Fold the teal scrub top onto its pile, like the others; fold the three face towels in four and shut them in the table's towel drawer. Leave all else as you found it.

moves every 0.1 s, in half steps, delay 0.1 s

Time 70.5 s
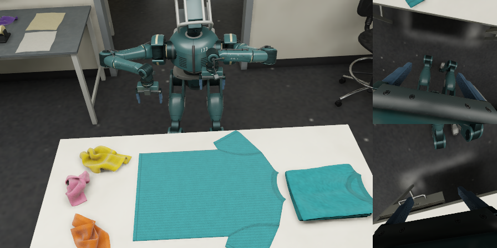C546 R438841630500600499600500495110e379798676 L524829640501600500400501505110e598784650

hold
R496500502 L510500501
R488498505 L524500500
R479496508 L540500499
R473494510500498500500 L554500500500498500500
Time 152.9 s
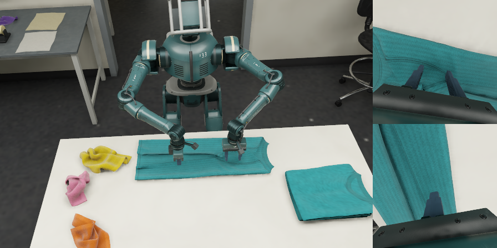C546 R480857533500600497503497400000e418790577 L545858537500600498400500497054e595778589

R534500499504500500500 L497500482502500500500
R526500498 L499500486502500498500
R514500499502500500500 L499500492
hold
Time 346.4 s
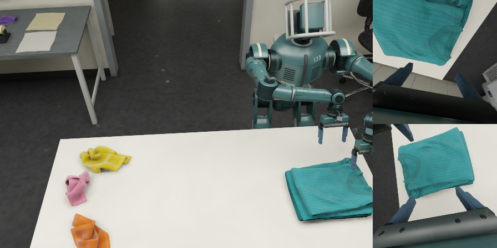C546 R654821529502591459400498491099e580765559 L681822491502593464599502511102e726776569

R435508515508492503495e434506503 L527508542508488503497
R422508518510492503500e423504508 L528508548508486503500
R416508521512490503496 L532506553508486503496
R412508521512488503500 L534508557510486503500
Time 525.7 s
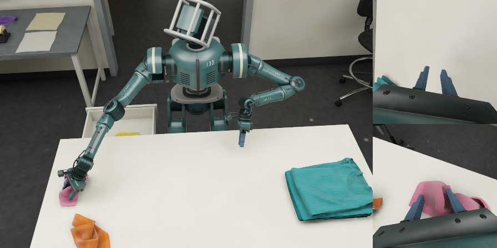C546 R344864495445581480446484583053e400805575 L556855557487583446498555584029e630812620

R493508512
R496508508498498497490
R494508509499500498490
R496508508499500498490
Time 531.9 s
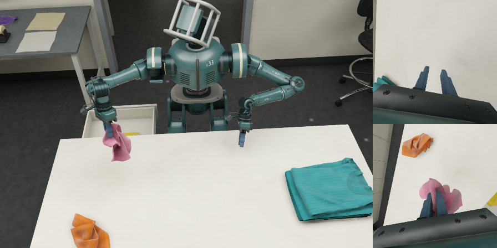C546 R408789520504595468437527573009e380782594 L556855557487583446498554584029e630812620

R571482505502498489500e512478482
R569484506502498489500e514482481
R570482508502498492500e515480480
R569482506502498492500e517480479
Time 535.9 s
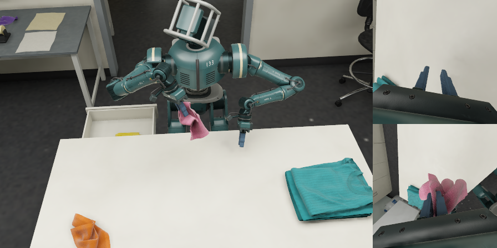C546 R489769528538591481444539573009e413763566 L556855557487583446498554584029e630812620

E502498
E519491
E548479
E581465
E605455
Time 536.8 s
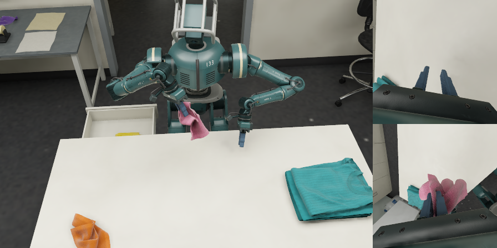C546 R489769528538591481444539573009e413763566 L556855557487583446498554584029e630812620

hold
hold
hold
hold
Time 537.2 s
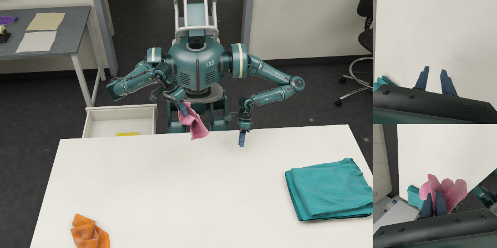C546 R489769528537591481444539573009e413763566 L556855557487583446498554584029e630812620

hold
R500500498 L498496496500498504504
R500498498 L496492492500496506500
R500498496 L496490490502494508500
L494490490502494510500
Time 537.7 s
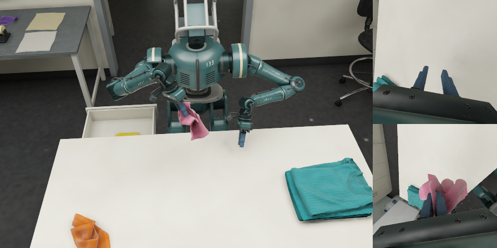C546 R489768528538591481444539574009e413763566 L555854556486583446495554584033e630812620

R500498498 L494488488502494512500
R500496498 L494486486502492512500
R500496496498500500500 L494486484502492514500
R500496496 L492484482502492516503
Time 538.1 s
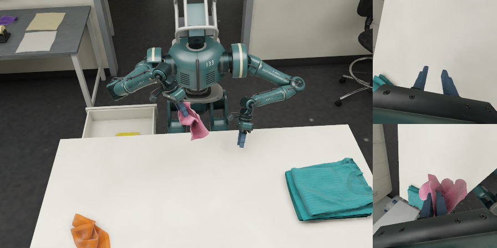C546 R489768527537591481444539573009e414763566 L554851553482582446486552584033e630812619

R502496496 L492482482502490516500
R502496496498500498500 L492482482502490516500
R500498494 L492480480502490518500
R500496494 L490480478502488520500
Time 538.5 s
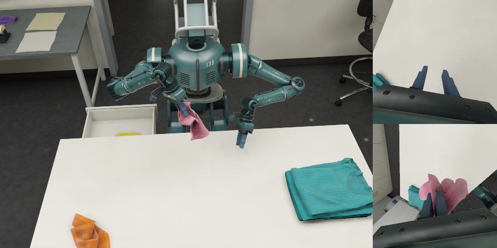C546 R490767527537590480444539573009e414762565 L553848549476580446474549583036e630812618

R500496494 L491478476502488520500
R500496494 L491478476502488520500
R500496494 L491474474502486522500
R500494494498502498500 L489474474501486524503
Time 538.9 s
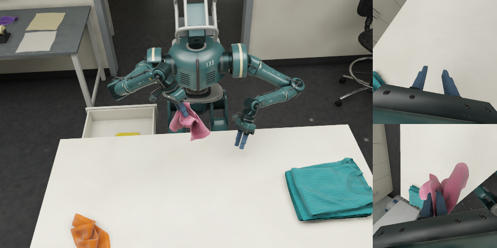C546 R490767525538590480444540573009e415762565 L551843544469577444460543581036e629812617

R500494494 L489472472503484524500
R500494492496500500500e500490502 L489472470501486524500
R500496492 L491474474496492516500
R500496492 L492480482490498504500
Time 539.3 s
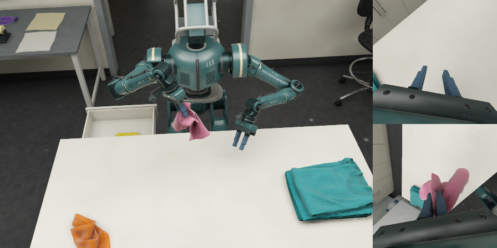C546 R490766524537590478444540573009e415761565 L548837538462572442445534577039e628814615

R500494492 L492486490482504492500
R500494492498500498500 L494490494476508485500
R500494494 L494490494476510481500
R500494494 L494490494476510479500
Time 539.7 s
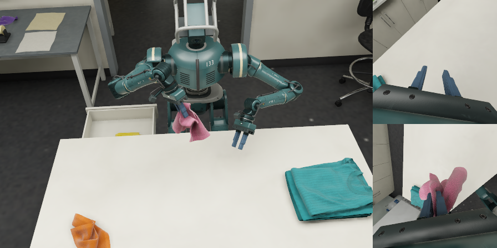C546 R490765522538590478444541572009e416760565 L547835536464566434450547573039e627815614

R500494492498502498500 L494490494474510479500
R500494492 L494490496474510481500
R502494492 L494490498476510481500
R502494492496500500500 L494490496476510481500
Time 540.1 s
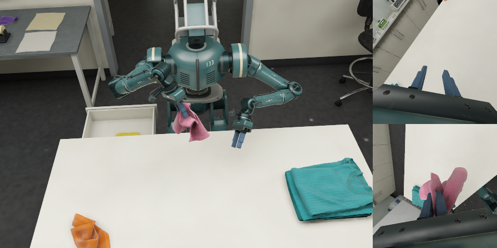C546 R490763521538590477445542573009e417760565 L546832535468558425464566566039e626817614

R500496492 L492490494476510479500
R498496492 L492488496476510479500
R500494492498500498500 L494488496476510481500
R500494492 L494490496476510481500
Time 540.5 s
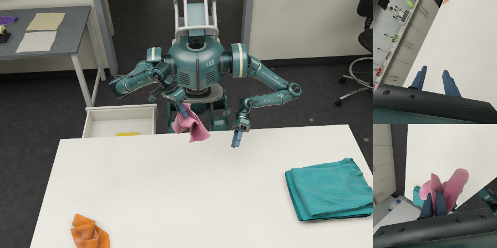C546 R490763519538589476445542572009e418759565 L544830534470549418479580556039e625818614

R500494494 L494490496474510481500
R500496492 L492488496474510481503
R500494492 L492488496476510479500
R500494492498500498500 L492490498478508482500
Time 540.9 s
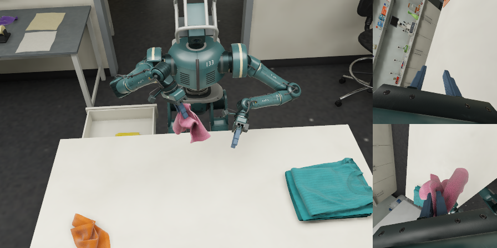C546 R490761518538589476445543572009e418758565 L543827533469537412494591541042e625819615

L494494498486506490500
L498498500494502496500
hold
R502500500498500500500
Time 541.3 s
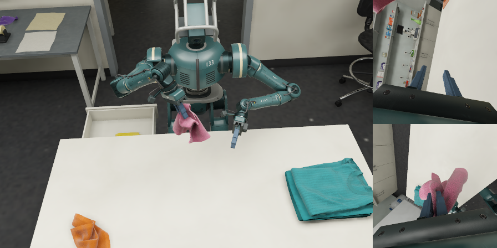C546 R490761517539589475445544571009e419758565 L542826532469532410502594533042e625820616

hold
hold
hold
hold
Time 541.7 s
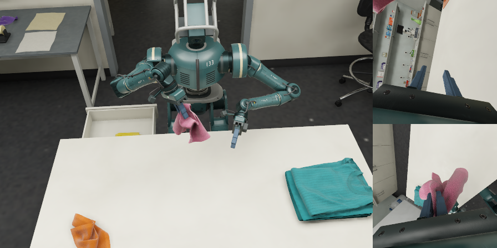C546 R490761517538589475445544571009e419758565 L542826533469532410502594533042e625820616

hold
R500498496 L498494498490504492500
R500496494 L494490496480508484500
R500494492498502498500 L492490496476510481500
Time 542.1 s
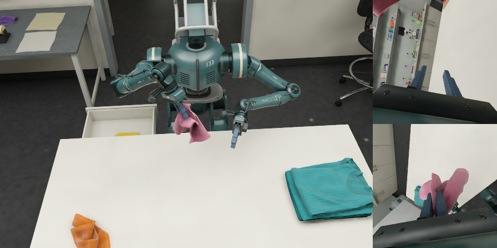C546 R490761516538589475445544571009e419758565 L542826532468529410506596529042e625820616

R500494492 L490490498476510481500
R498494492 L492488498476510481500
R500494492498500500500 L492488498476510479500
R500494492496500500500 L492488498476512479500
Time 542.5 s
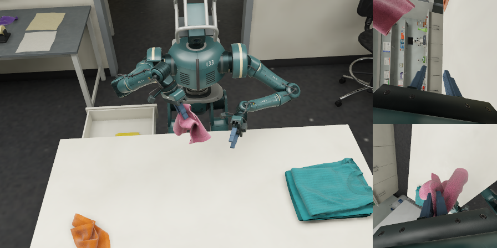C546 R490760515539589474446544572009e420757564 L540823531465518408521597511042e625820617

R500494494 L490490500476512481500
R500494494 L490490500474510481500
R500494492498500498500 L490490500474510481500
R500496492 L490488498476510481500
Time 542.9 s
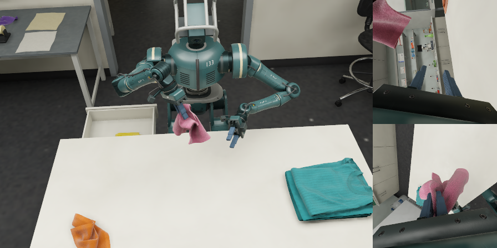C546 R490758513538588473446545571009e421756564 L538821531459506409535593491042e625821618

R500494492 L492488498476510479500
R500494492 L490488498476510479500
R502494492 L492490500476510481503
R500496492496500498500 L490490500476510481500
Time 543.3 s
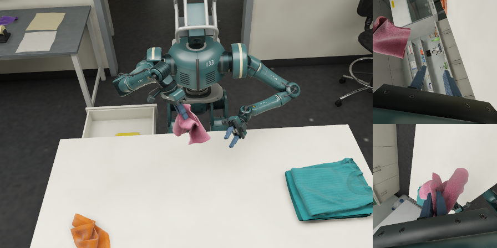C546 R490757512539588473446545571009e422756564 L536819531453497412546584473042e625821619

R500494492 L490490500476510481500
R500494492 L490490500476510481500
R500494492 L490490500476510481500
R500494492498502500500 L490490500474510481500
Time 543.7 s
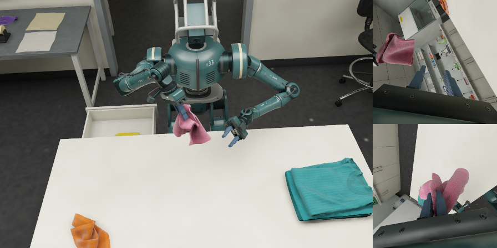C546 R490756510539588472446547570009e423755564 L534816531446489417554571455045e625822620

R500494492 L490490500476510481500
R502494494 L490490500476510481500e496508502
R500496494498500498500 L490490500476510481500e494512502
R500496492 L490492500478510482500
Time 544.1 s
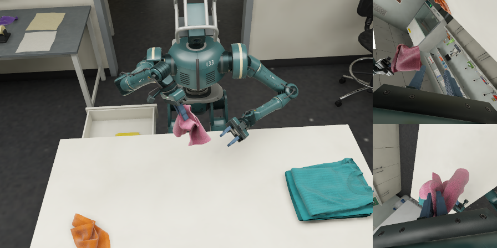C546 R490755509539588471446547570009e424754564 L532814531438482424559554440045e624824621

R500494492 L492492500480508484500e490514504
R500494494496500500500 L492492500480508484500
R500496494 L492494500480508484500
R500496494 L492494502482508486500
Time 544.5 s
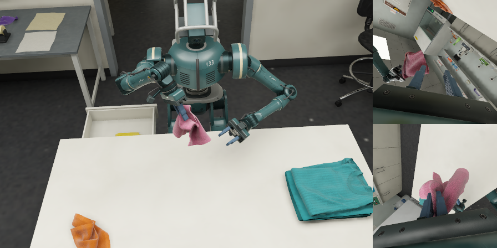C546 R490754507539587470446548570009e425754564 L530813531431480430560537429045e622826621

R500496494 L494494502482508488500
R500496496 L494494502484508488500
R500496496 L494494502484506488500
R500496496498500498500 L494494500486506488500
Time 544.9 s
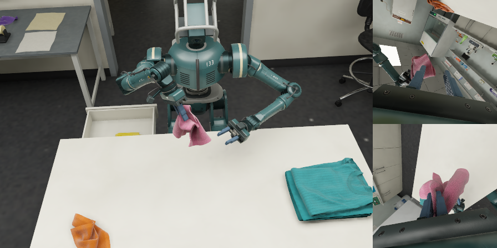C546 R490753506539587470447548570009e426753564 L528812531425478437559522422045e626818615

R500498496 L494494500486506490500
R500498496 L494496500488506490500
R500498496 L494498502488504490500
R500496496 L496496500490504492500
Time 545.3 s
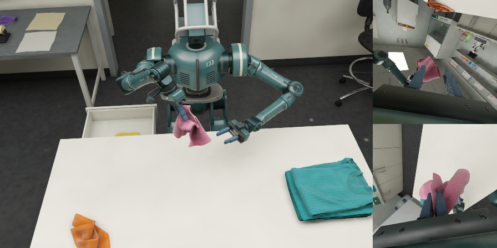C546 R490753506539587469447549569009e427753564 L527811531421479442557510419045e627814612

R500496496 L496496500492504494500
L496498500492504494500
R500498498498500500500 L498498502492502494500
hold
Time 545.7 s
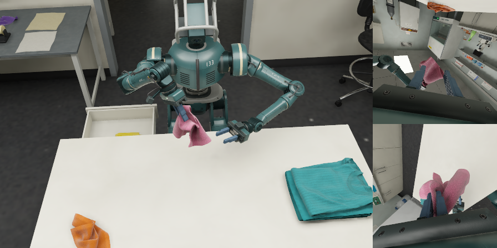C546 R490753505539587469447548569009e427753564 L526810531419479446555502417045e627811610

hold
L498500500
hold
hold
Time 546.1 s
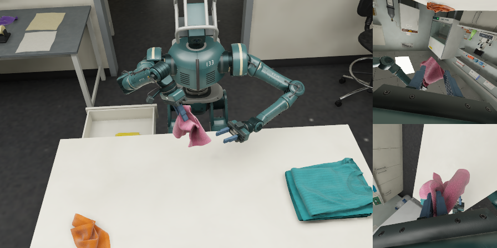C546 R490752505539587469447549569009e427752564 L526810531419479446555500417045e628811610

hold
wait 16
R502500500498504498500 L500500498
R502500500498506498500 L498498496498498502500
R500500500500510500500 L496498494496496504500
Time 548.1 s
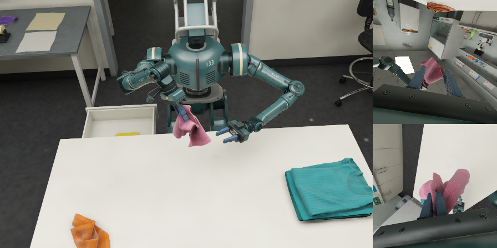C546 R490752505539587468447549570009e427752564 L526810531419479446555500417045e627811609

R500500498500512500500 L494500494496494504500
R500498500498514500500 L492500494496494504500
R500498500498516498500 L492498492496494506500
R500498500500520498500 L492498490494492506500
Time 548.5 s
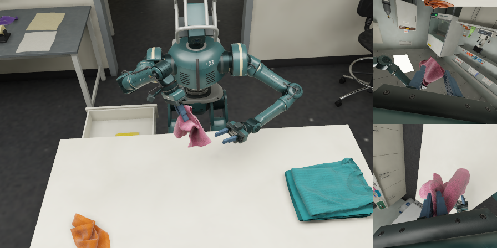C546 R490753505536587465453549573009e427752564 L525810530421475444558499419045e625816609

R502500500502520500500 L490498490494492506500
R502500500500520500500e502486504 L490498490494492506500
R500500500500522500500 L492498490494492508500
R498498500500522500500 L492498490494490508500
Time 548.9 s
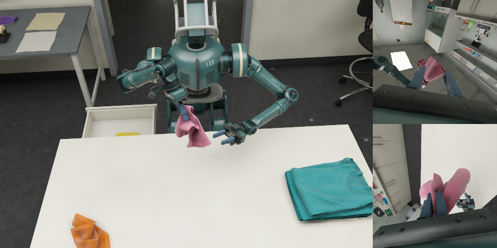C546 R491752505531587461463549579009e427751565 L523809528425469441563498422045e621823610

R500498500500520500500 L490498490494490506500
R502500500500520500500 L490500490496492506500
R500500500500520500500 L490498492496492506500
R500500500500520500500 L492498492494492506500
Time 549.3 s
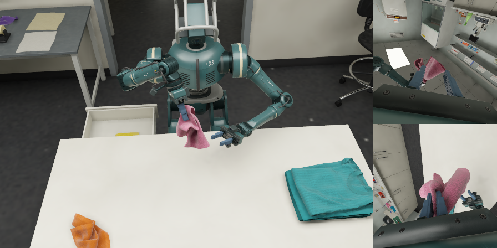C546 R491752505525586456475549583008e428749565 L521809526431463437568499426045e615831610

R500500502500522500500 L492498490494490506500
R502500502500522500500 L492498490494490508500
R502498502500520500500 L490500492494492508500
R500498500500520500500 L492500492494492506500
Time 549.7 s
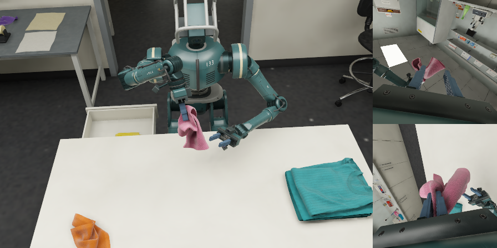C546 R491752505518586453488549586008e429748565 L519808524437457435572499431045e608837611

R498500500500518498500 L492498492496492504500
R500500500500516498500 L492498492496494504500
R500500502500514500500 L494500494496494504500
R502500500500512500500 L496500496496496504500
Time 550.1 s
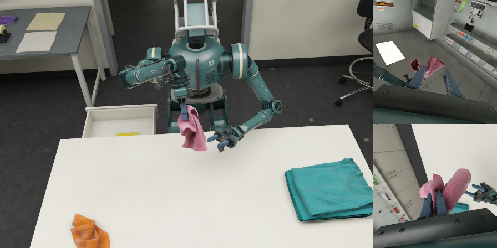C546 R491752505513586451499549587008e430747566 L518808522442453433576499435045e603842611

R500500500500508500500 L496498496498496504500
R500498500500506500500
hold
hold
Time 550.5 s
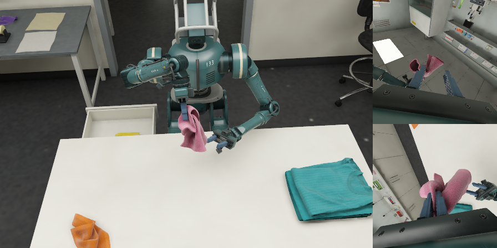C546 R491752505509586451504549587008e432746566 L517808521446450433578500437045e600843611

hold
R498500500
hold
hold
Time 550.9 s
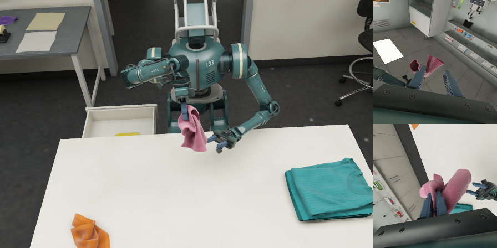C546 R491752505509586450504549587008e432746566 L517808521446450433578500437045e600843611

hold
hold
hold
hold
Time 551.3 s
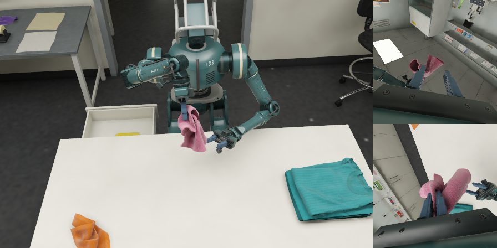C546 R491752505509586451504549587008e432746566 L517808521446450433578500437045e600843611

hold
hold
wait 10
L494496496
L486490492500500500497
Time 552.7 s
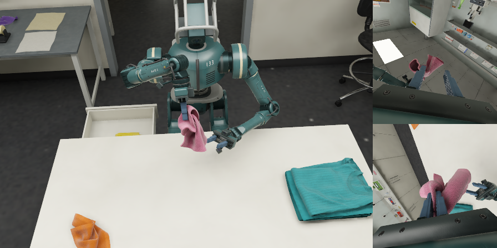C546 R491752505509586451504549587008e432746566 L517808521446450433578500437045e600843611

L478482486
L474480481500500500495
L474478477
L477478475500500500496
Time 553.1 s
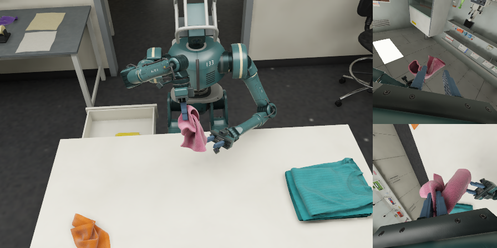C546 R491752505509586451504549587008e432746566 L513805518446450433578500437039e595845608

L479478474
L479478476
L482482480
L486488484
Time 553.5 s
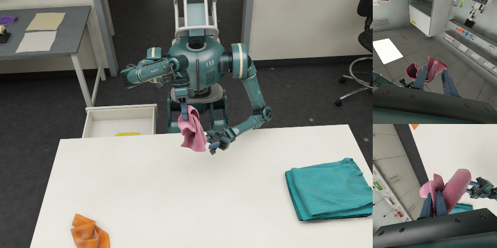C546 R491752505509586451504549587008e432746566 L508800513446450433578500437035e589846603

L492494490
L498498496500500500497
hold
hold
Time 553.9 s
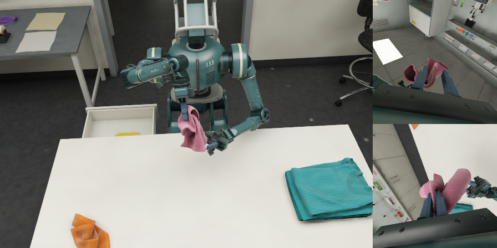C546 R491752505509586451504549587008e432746566 L506798511446450433578500437035e586846600

hold
R500500500
hold
hold
L500500500500500500468
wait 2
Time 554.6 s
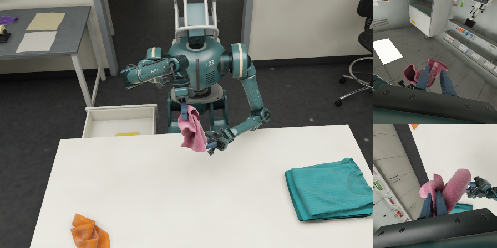C546 R491752505509586451504549587008e432746566 L506798511446450433578500437022e586846600

hold
hold
hold
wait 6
R498502500 L502498502504502498500
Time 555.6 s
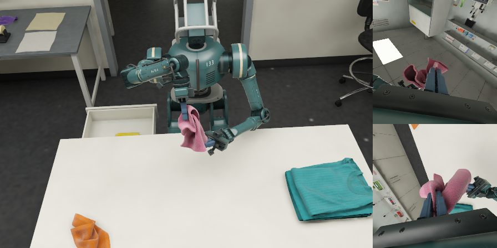C546 R491752505509586451504549587008e432746566 L506798511446450433578500437003e586846601

R498504502 L504496502506502494500
R496504502 L504494504508502492500
R496506502 L504494504510502490500
R494508502 L506492506512504490500
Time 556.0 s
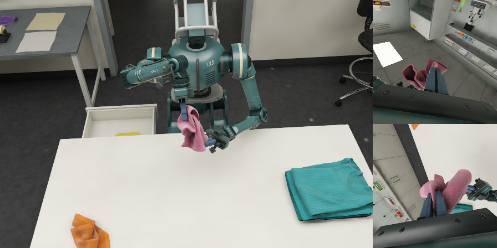C546 R490753506509586450504549587008e431747566 L507797511443455431577499436003e584848603

R494508502 L510490506512504488500
R494508502 L512490506514504486500
R492510502 L512490506516504486500
R492510502502500498500 L512490506518504484500
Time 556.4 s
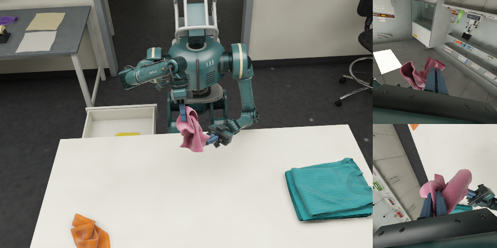C546 R489755506509586450504549587008e429748566 L509795513437468429575499434003e574853608

R492510502 L512488508518504482500
R492512504 L516486508520504480500
R490514504 L516486510522506480500
R488514504 L516484510522506478500
